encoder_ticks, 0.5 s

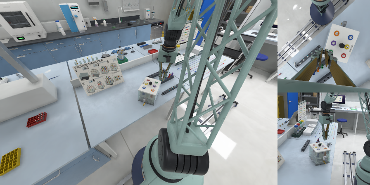R joints 37 19 127 -1 35 12, 463 -335 226, -2 0 -100, 74 67 -1, 11. Torso joints 159. Base. Head -33 48. Camera 47 168 727, 57 -36 -74, -54 -84 0
2473,2259,3496,2034,2444,2181,11,159,0,0,2048,1678,2592

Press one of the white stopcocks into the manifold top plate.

2417,2235,3512,2083,2457,2644,0,159,0,0,2048,1678,2592
